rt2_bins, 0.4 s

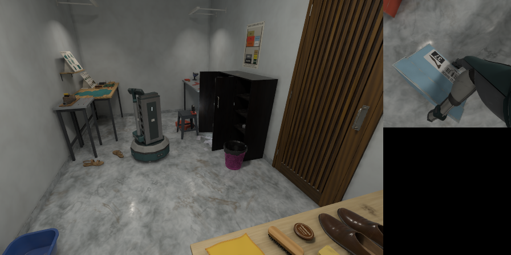R 691 -434 260, 80 -23 -56, -58 -3 -82, 96, tips 15 -23 117, 21 116 118, 4 117 119. Base. Camera -2148 1004 1460, 70 -59 -41, -64 -76 0

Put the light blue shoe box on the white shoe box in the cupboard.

0 138 120 130 127 127 131 0 128 128 128 128 128 128 128 128 128 128 128 128
